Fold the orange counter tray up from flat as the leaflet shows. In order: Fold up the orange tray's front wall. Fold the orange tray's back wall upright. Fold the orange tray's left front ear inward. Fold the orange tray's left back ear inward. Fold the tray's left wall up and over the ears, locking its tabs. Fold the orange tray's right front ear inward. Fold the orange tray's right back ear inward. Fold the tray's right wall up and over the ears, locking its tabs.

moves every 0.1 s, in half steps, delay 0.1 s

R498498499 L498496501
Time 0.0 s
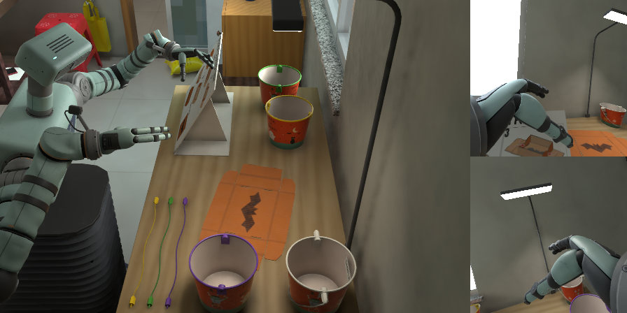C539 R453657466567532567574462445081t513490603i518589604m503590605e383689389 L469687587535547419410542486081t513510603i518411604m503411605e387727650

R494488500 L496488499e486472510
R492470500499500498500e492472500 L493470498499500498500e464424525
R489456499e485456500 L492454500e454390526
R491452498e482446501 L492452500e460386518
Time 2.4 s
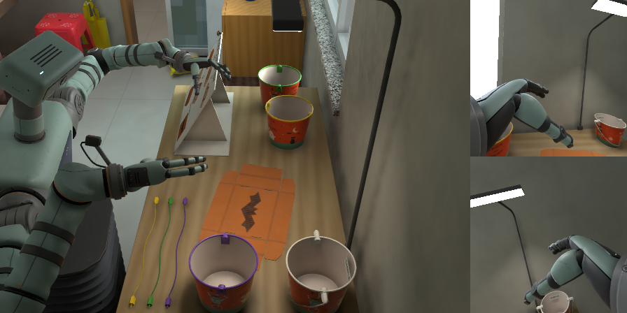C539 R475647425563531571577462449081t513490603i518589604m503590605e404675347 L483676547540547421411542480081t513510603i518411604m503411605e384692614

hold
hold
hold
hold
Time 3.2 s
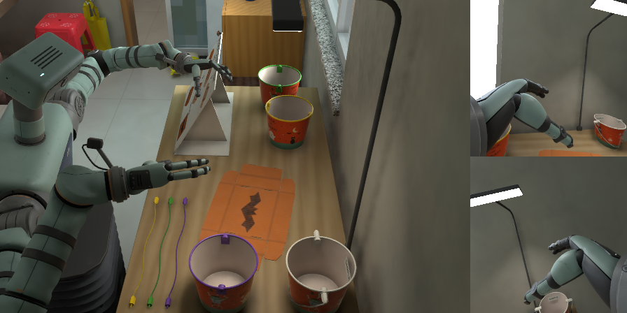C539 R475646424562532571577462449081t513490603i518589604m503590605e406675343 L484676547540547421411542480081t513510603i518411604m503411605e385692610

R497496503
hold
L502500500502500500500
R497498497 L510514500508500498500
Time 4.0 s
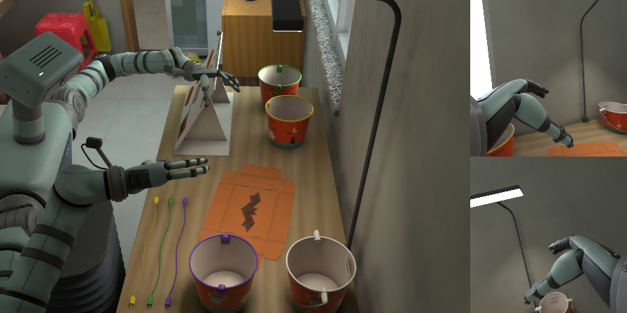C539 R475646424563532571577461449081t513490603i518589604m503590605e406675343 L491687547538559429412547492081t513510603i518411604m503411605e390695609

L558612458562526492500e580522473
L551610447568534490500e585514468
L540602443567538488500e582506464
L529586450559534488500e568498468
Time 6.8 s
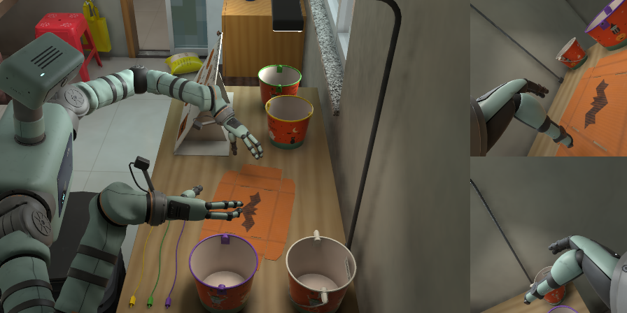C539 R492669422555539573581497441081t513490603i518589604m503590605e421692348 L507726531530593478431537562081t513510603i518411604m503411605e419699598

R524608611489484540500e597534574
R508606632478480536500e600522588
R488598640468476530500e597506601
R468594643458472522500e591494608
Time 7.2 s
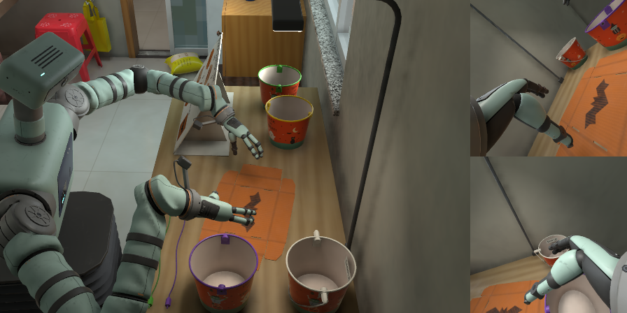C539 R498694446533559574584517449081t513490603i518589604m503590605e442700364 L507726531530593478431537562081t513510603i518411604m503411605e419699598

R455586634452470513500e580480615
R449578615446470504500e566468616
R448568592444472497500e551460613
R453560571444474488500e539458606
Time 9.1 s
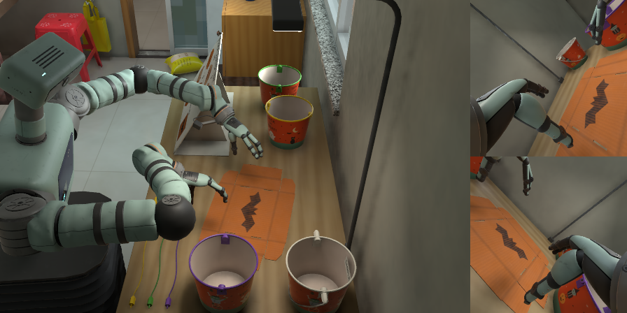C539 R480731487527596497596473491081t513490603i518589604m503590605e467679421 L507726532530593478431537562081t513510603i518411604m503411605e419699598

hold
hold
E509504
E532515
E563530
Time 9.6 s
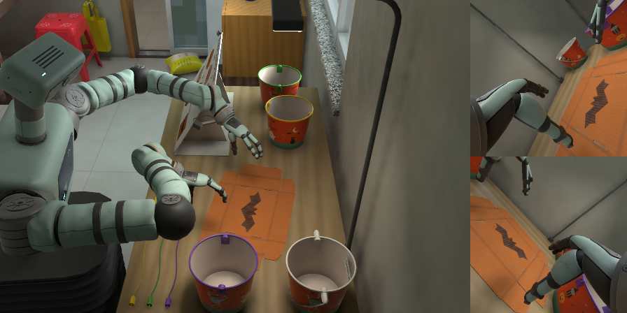C539 R480730487527596497596473491081t513490603i518589604m503590605e467679421 L507726532530593478431537562081t513510603i518411604m503411605e419699598

E587542
E592544
E575536
hold
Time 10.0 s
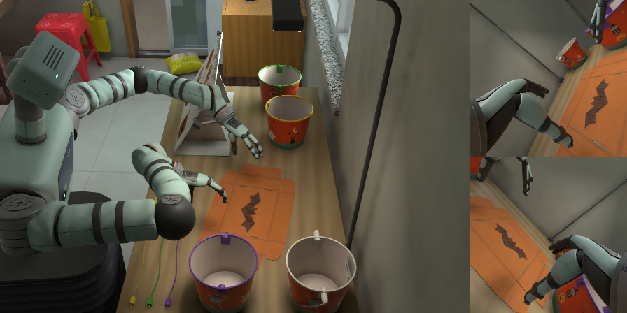C539 R480730487527596497596473491081t513490603i518589604m503590605e467679421 L507726532530593478431537562081t513510603i518411604m503411605e419699598

hold
hold
hold
hold
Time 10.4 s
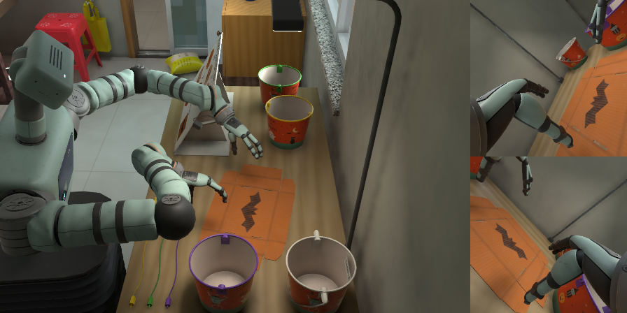C539 R480730487527596497596473491081t513490603i518589604m503590605e467679421 L507726532530593478431537562081t513510603i518411604m503411605e419699598

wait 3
Ri499500500m500489500
Ri497500500m500467492
Ri496500500m501452473
Ri496500500m502461461
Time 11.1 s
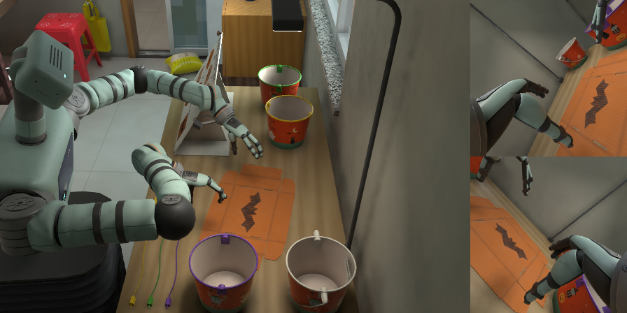C539 R480730487527596497596473491076t513490603i516589604m503567602e467679421 L507726532530593478431537562081t513510603i518411604m503411605e419699598

Rm502480466
hold
hold
hold
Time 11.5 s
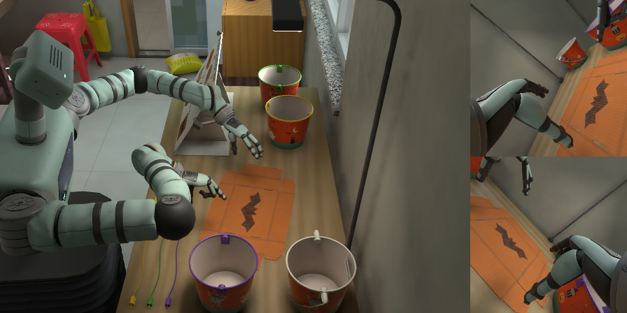C539 R480730487527596497596473491060t513490603i513588604m505537564e467679421 L507726532530593478431537562081t513510603i518411604m503411605e419699598

R497494497t500504501i500495501 L517498490502502500500t500496501i500504501m500504500
R497492495500500498500t500508500i500490497 L538500481501504502500t500490501i500510501m500510500
Rt500511496i500488491 L552502474500508502500t500489501i500512501m500512500
R497494495t500513490i500491489 L558504473500508502500t500487500i500512500m500512500
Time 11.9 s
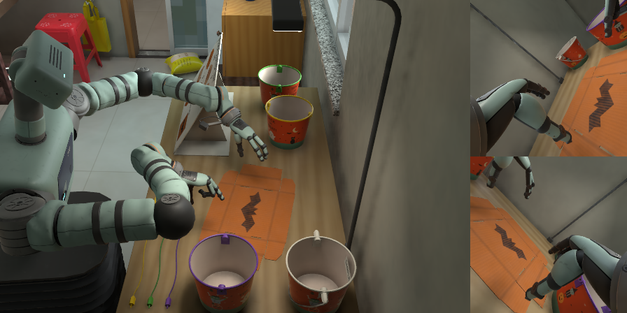C539 R480730487528596497596472491049t513495604i513578605m505537563e467678420 L513726529528593477432536564073t513504605i518419606m503417605e423700595

R497492495500498498500t500512488i500494490 L562504474501508502500t500489500i500511500m500512500
R497492495t500508499i500495500m500500499 L560504474501508502500t500489500i500511500m500512500
R497494495t500500498i500499498 L554502474500506502500t500498500i500500499m500502500
R497494497t500502497i500499498 L544500480500506502500t500490499i500505499m500502499
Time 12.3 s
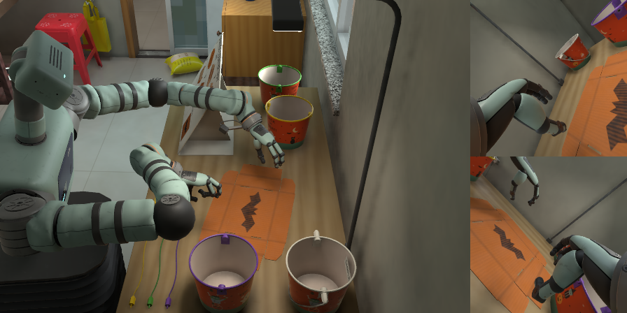C539 R480729486529596498595471492032t513509596i513570596m505537562e467678420 L527728524524594475436534569046t513491605i518432606m503432605e435703583

R497494497t500508497i501493498m500500499 L524498487t500499500i500503500m500502500
Rt500499498i500500498m500500501 Lt500496500i500505500m500505500
Rt500500498i500501500m500500501 Lt500498500i500503500m500505500
Rt500505498i500496498m500500499 Lt500491499i500505500m500502500
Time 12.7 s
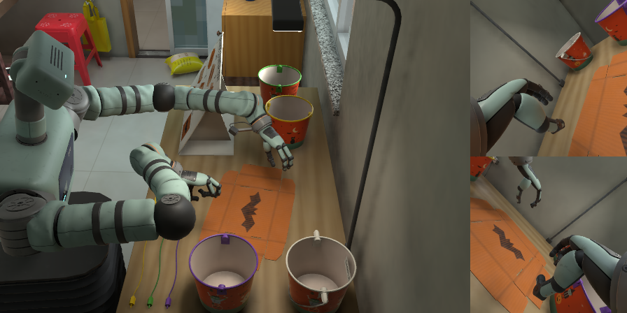C539 R480728486529596498595471492028t513511593i513567593m505537562e467677419 L531728522523594475437534570039t513487605i518435605m504434605e441703576

Rt500499498i500501499m499500500 Lt501479496i500513498m500505499
Rt500503499i500496497m500500499 Lt500497500i500502500m500502500
Rt500496499i500504499m500500501 L499498498t500506501i500496501m500500501
Li500493501m500499501
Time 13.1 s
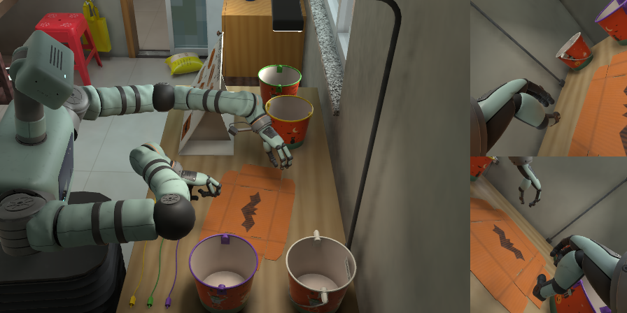C539 R480728486529596498595471492026t513513591i513565591m505537562e467677419 L531728522523594475437534570023t513475603i518442605m504438605e440703576

L497496497m500499500
hold
hold
hold
B500496500
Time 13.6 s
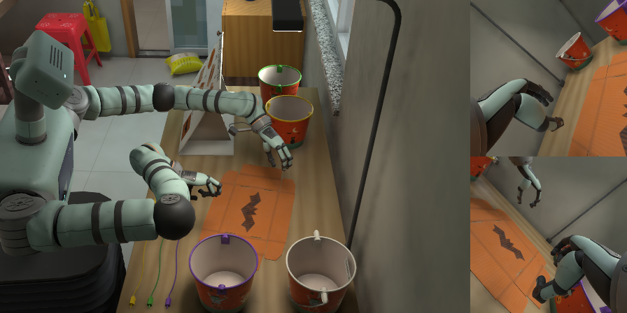C539 R480728486529596498595471492030t513510591i513569591m505537563e467677419 L531728521523594475437534570035t513484605i518437605m504437605e440703576

B498485500
L498496493 B496474501
R495496486502500499500 B496472501
B498481501
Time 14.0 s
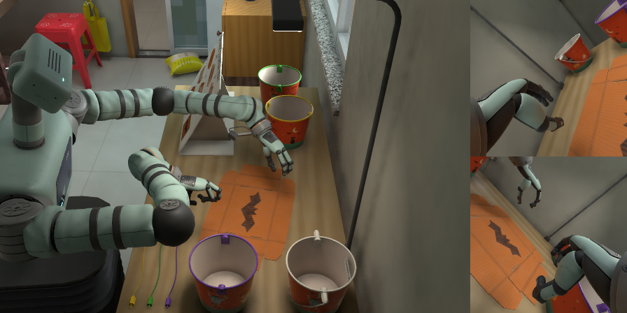C539 R479728479529596497595471492030t513510591i513569591m505537563e466677413 L531729514523594474437534570035t513484605i518437605m504437605e440703570

hold
hold
hold
hold
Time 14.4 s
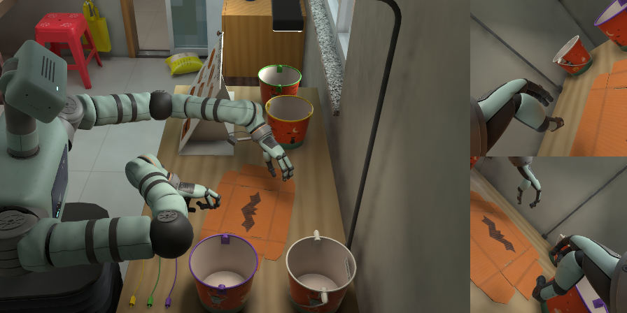C539 R479729476529596498595471492030t513510591i513569591m505537563e466677409 L531729511523594475437534569035t513484605i518437605m504437605e440703565

hold
hold
hold
hold
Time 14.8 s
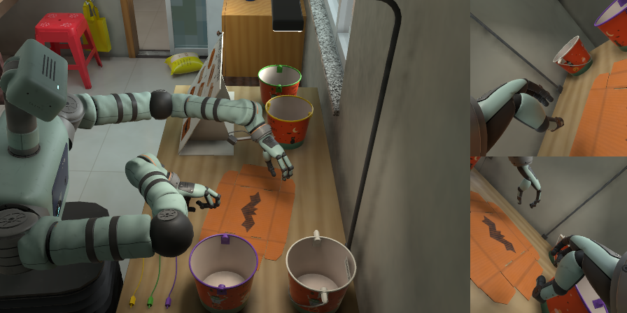C539 R479728475529596498595471492030t513510591i513569591m505537563e466677409 L531728510523594475437534570035t513484605i518437605m504437605e440703565

hold
hold
R498512516 L503518488
R501530535501500502500 L510542478
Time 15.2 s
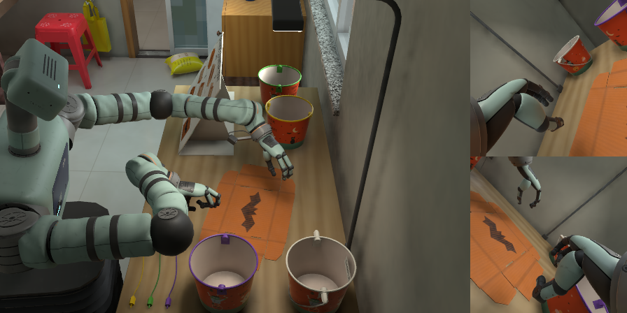C539 R479729476529596498595471492030t513510591i513569591m505537563e466677409 L531729511523594475437534569035t513484605i518437605m504437605e440703565

R504542549501500504500 L515556473
R504550559501500504500 L517564471
R504554565501500504500 L516562471
R504556565 L511554474
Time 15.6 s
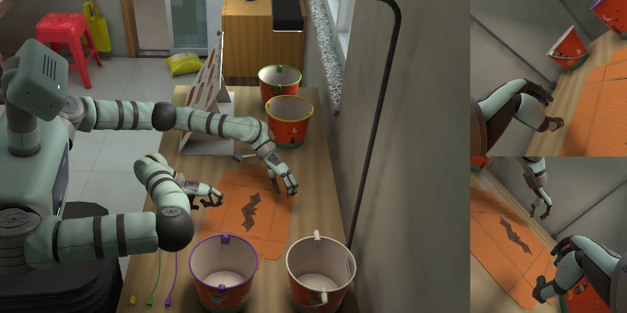C539 R480740488526597498596474492030t513510591i513569591m505537563e466686419 L535743505523594474437534570035t513484605i518437605m504437605e442709558

R503552563501500502500 L507542479
R502548556501500502500 L503532486
R503540546501500502500 L500524492
R501532535 L499518496
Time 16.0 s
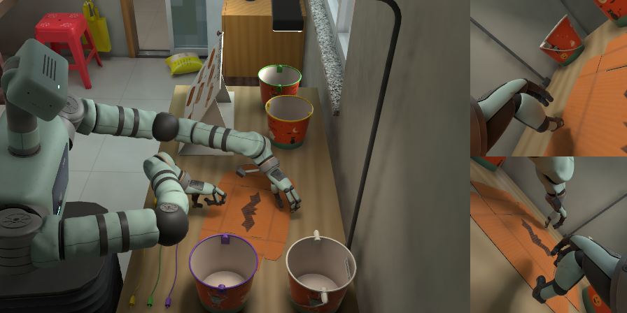C539 R482752501523597497597476491030t513510591i513569591m505537563e461696432 L537753502523594474437534570035t513484605i518437605m504437605e444714551

R501526519502500500500 L498516500
R500522506 L497516497
R500518500502498500500 L497510497500502500500
R500518498 Lt500501500
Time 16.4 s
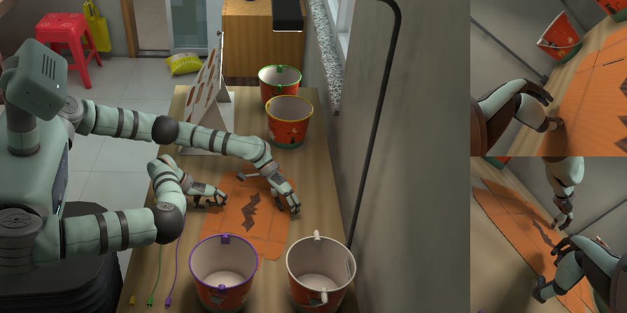C539 R482758506523597497597477491030t513510591i513569591m505537563e458701437 L537756502523594474437534570033t512483604i518437605m504437605e444716548

hold
Lt501503501
R500498498 Lt500503501
Lt500504501
hold
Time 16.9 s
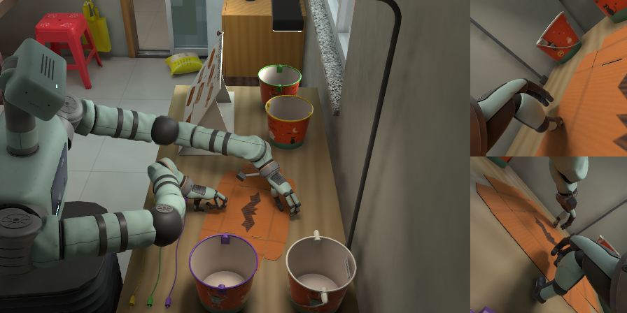C539 R482760506522597498597477492030t513510591i513569591m505537563e458702437 L537756502522594475437534570033t513483604i518437605m504437605e444715547

hold
Lt500505501
R503496497
Lt500505501
R500498498 Lt500506501
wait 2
R507498496
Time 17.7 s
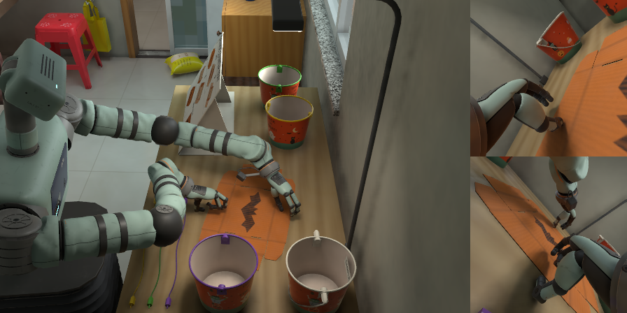C539 R482760505522597498597477492030t513510591i513569591m505537563e458702437 L537756502522594475437534570034t513483604i518437605m504437605e444715547

R512498495 Lt500506501
R514498493 Lt500507501
R514498493
R514498495t499500500
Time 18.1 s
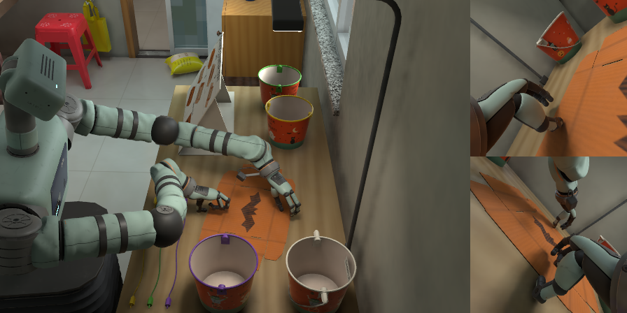C539 R484760505523597498597477492030t513510591i513569591m505537563e458702436 L537756502522594475437534570034t513483604i518437605m504437605e444715547

R511498497
R509496496 Lt501508501
R507494498
R505486497501500496500t500503499 Lt502510501
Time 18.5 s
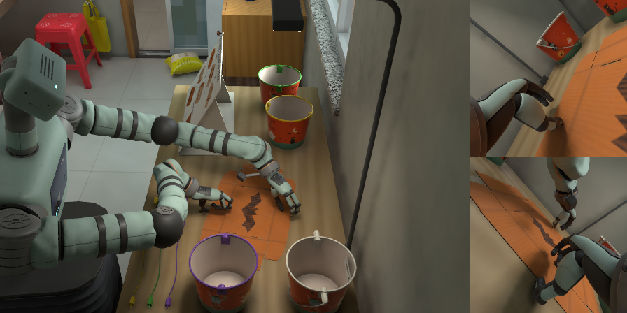C539 R486760504522598498597478492032t513508591i513569591m505537563e458702435 L537756502523594474437534570033t511482604i518437605m504437605e444715547

R503476497500500494500
R505468497498502491500t500504499 Lt503511501
R507462498499502489500
R509456496499500487500 Lt503512501
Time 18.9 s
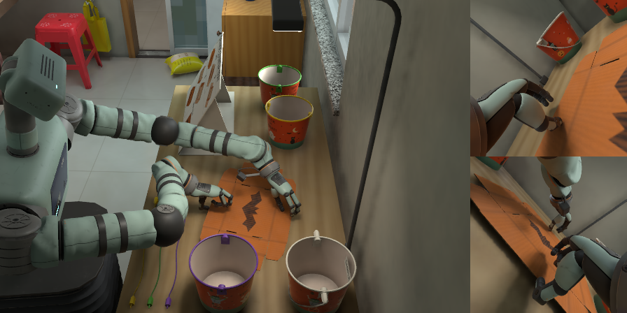C539 R486755504526597498596474492032t513508591i513569591m505537563e459700435 L537756502523594474437534570033t511482604i518437605m504437605e444715547

R512452495499500487500t500504498e506472500 Lt504512501
R514452495499500487500t500505498 Lt504513500
R517454496500500485500
R520456493500502485500 Lt505514500
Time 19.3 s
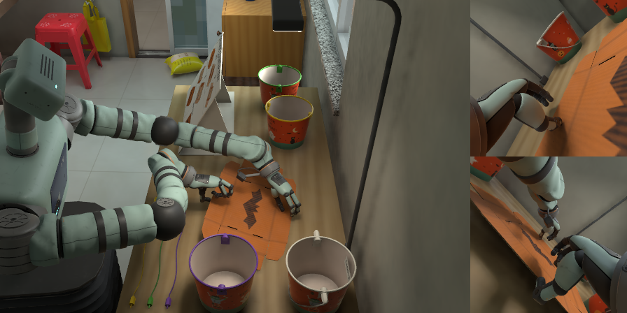C539 R488746504534594497594466492031t512509591i513569591m505537563e460695435 L537756502523594474438534570033t511482604i518437605m504437605e444715547

R518456492499502487500 Lt505514501
R520460493499500487500
R520466495499500489500 Lt505514501
R516474494t500501499 Lt505514501
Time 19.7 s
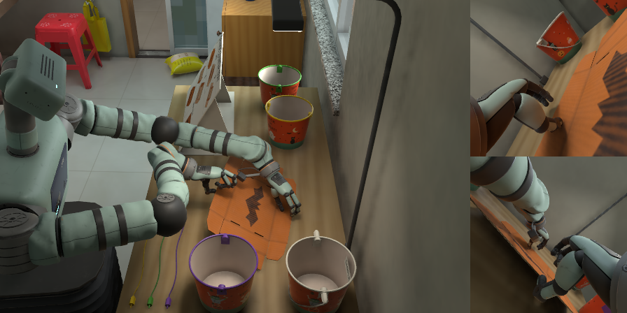C539 R492736503543590497590457492029t513511590i513569591m505537563e461691434 L537756502523594474438534570034t512483604i518437605m504437605e444715547

R512486495
R502504499t501500500 Lt505514501
R494520500500500500500t500499500 Lt505514501
R487532501500500506500e497512505
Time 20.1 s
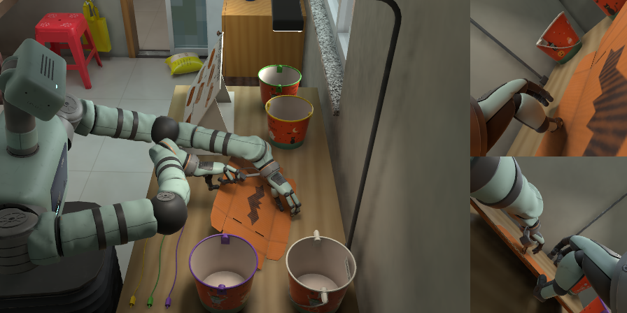C539 R493733503544590496589455492028t513512590i513569591m505537563e461689433 L537756501523594474438534570034t512484604i518437605m504437605e444715547

R487540501501500511500t500499500 L496510499
R487544501501500511500
R489544501501500513500 Lt505514501
R492542500501500513500
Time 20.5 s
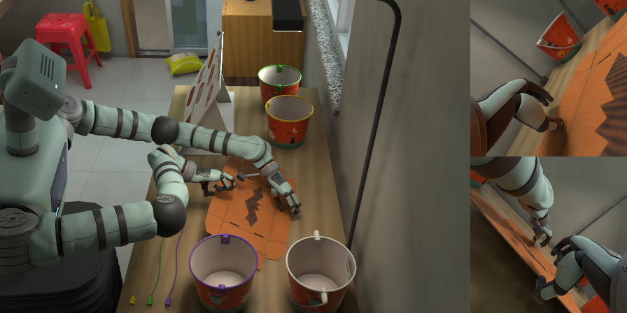C539 R490741504538592497592461492030t513510591i513569591m505537563e461693434 L537756502523594474438534570035t513484604i518437605m504437605e444715547

R492538500501500511500 Lt505515501
R485534500501500513500 Lt505515500
R479530503501500513500
R478530505500500508500
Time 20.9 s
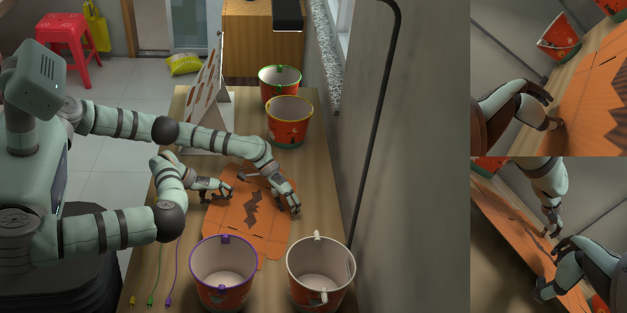C539 R487750504529596498595470492030t513510591i513569591m505537563e460697435 L537755502523594474437534570035t513484605i518437605m504437605e444715547

R483530504t500499500
R489526501
R496522499e497508503
R499512498
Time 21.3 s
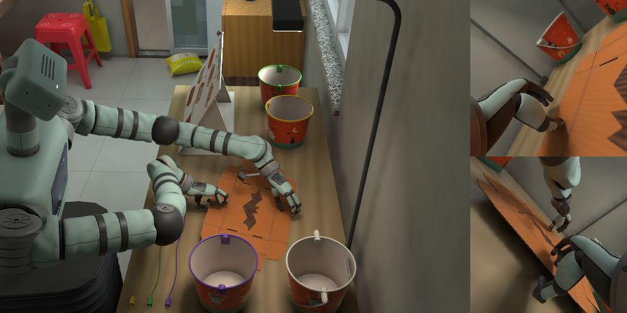C539 R483757505526597497596474492030t513510591i513569591m505537563e458702436 L538756502523594474437534570035t513485605i518437605m504437605e444715547

Lt504514500
hold
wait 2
R512498495501500502500
R522500493501500504500 Lt503514500
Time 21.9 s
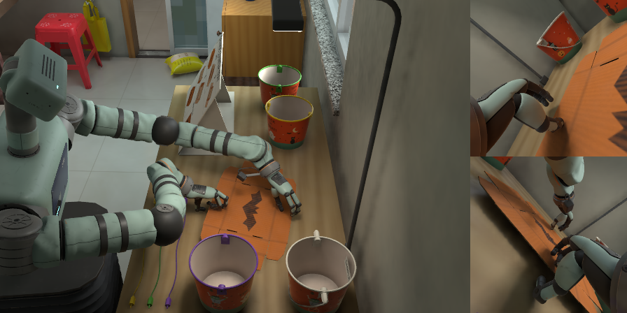C539 R483759505526597498596474492031t513510591i513569591m505537563e458702437 L538756502523594474438534570035t513485604i518437605m504437605e444715547

R522498493
R518498494 L494508499
R514498495 L489488501502500500500t503513500
R512496495 L482470506505504503500
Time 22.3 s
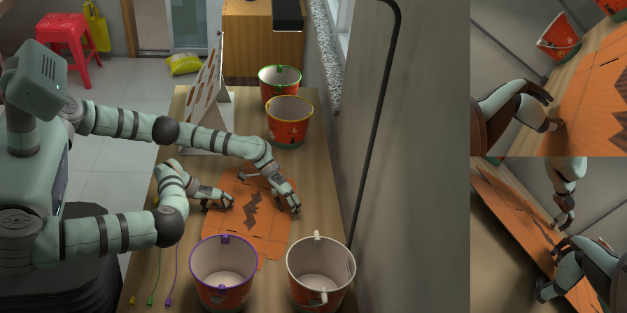C539 R488759504524597498597476492031t513510591i513569591m505537563e459701435 L537756501523594474438534570036t513485604i518437605m504437605e444715548

L470472511511510507500t501504500
R499496498 L456486518516516510500t498492500
L447496522521518514500t497489500e496476526
L447500522523520516500e499476522
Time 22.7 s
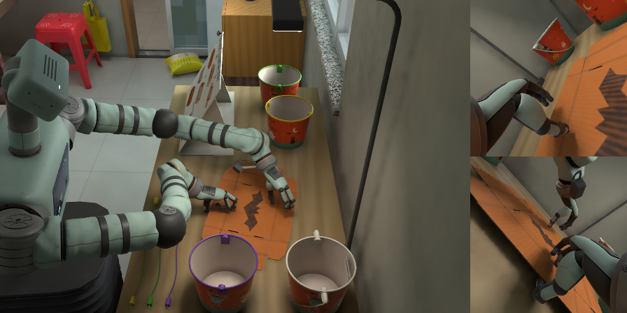C539 R489759504524597498597476492031t513510591i513569591m505537563e459701435 L531752505516597481441525577045t515494604i518437605m504437605e443713554

L451500521519518515500t499495500e500482516
L456502518517516515500
L466504514516514512500
L473506510510510509500
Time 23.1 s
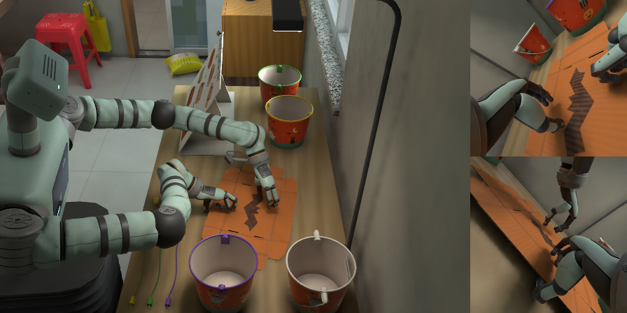C539 R489759504524597498597476492031t513510591i513569591m505537563e459701434 L521753510504600495451507587036t513486604i518437605m504437605e442708560

L483512504505506503500
L492518500
L496520499502500500500
L499518498
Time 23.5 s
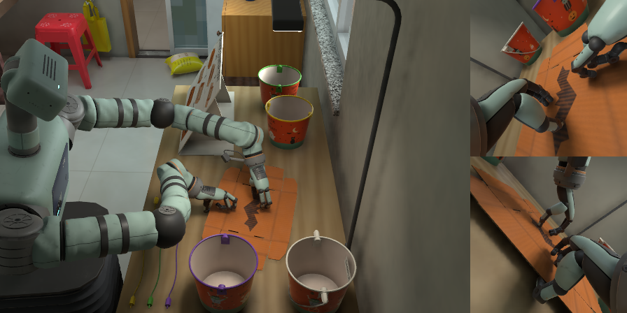C539 R489759504524597498597476492031t513510591i513569591m505537563e459701434 L517756512501600499455501589036t513485605i518437605m504437605e441709561

L499514498t499499500
hold
hold
R505480495500494498500
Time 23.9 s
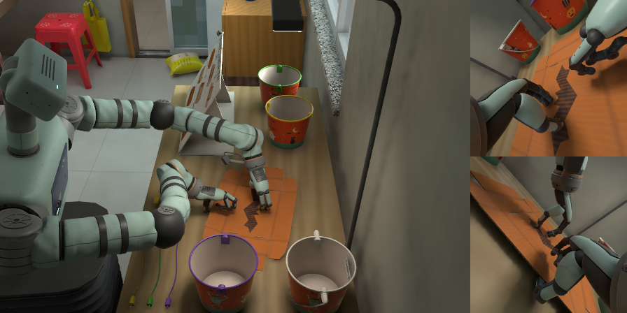C539 R489759504524597498597475492031t513509591i513569591m505537563e459701435 L517758512501600500455500589036t513486604i518437605m504437605e441709560

R512466493499490496500t500501499 Lt499498500
R521462491500490494500
R527464490501490494500t499501499
R530468489500488494500 Lt498498500
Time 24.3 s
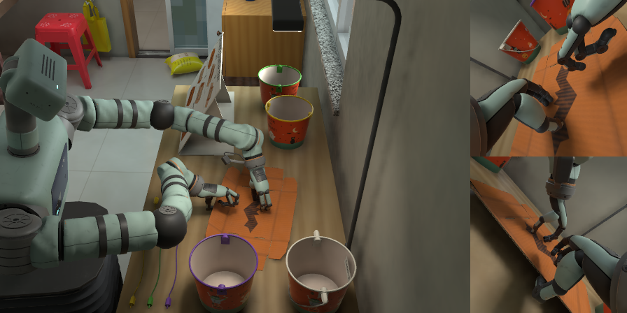C539 R492754503528596499596472497031t514509591i513569591m505537563e461698432 L517758512500600500455500589036t513485604i518437605m504436605e441709560

R536476486500488494500t498501499e512476478
R541486485501490494500
R541494485502490492500 Li501500501
R538504487500490494500 Lm500501501
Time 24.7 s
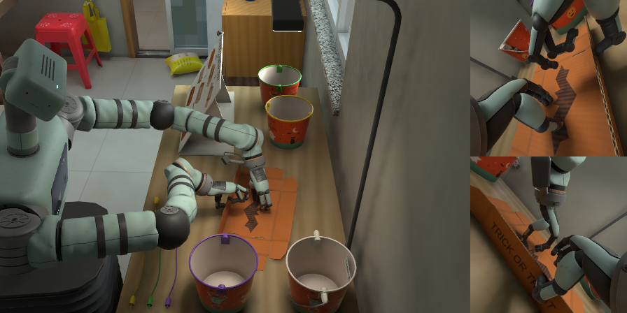C539 R500749501532595502594467505031t514509591i513569591m505537563e463694427 L517758512500600500454500589036t513485604i517437605m504436605e441709560

R534512488500490494500t498501499
R525512490 Lt498498500
R514508493500496498500
R505500495500496498500 Lm500500499
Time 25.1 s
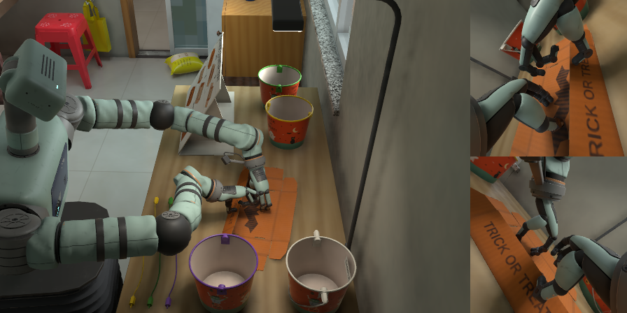C539 R507751499536593504592463511030t512510591i513569591m505537563e464694424 L517758511501600500454501589035t513485605i518437606m504437606e441709560

R499490498 Li501499500
R496476499
R494462499e503476497
R495454495501502504500t500499500e504468491 Lm500500501
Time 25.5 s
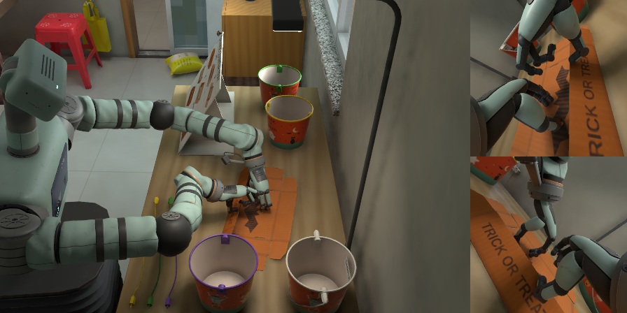C539 R507749499537593505592463513029t512511590i513569591m505537563e464693422 L517758512501600500454501589035t513484605i518437606m504437605e441709560

R497452487500502510500t501499500e506468485 L498508500
R510464469497504520500e507472473 L498498500
R519478455497506528500e506476467 L497488497
R523484450498508532500e505478464 L489480493t499500500
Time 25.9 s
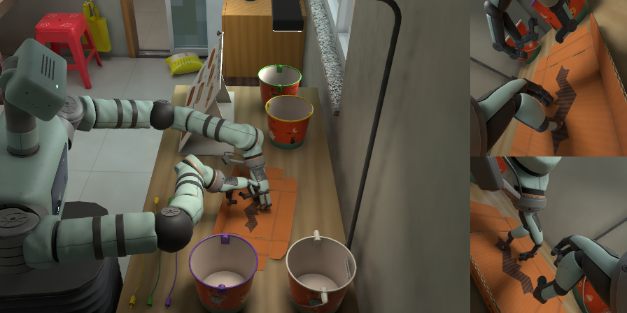C539 R507740495529596503595470511030t512510591i513569591m505537563e466686419 L517758512500600500455500589034t512483605i518436606m504437606e441709560

R526486447498508534500 L478478488500500500500t501501500i499500500
R544498449498506532500 L462484480i499501500
R565514454497506528500 L453494474500498500500
R574528467499504520500 L462506480t501501500
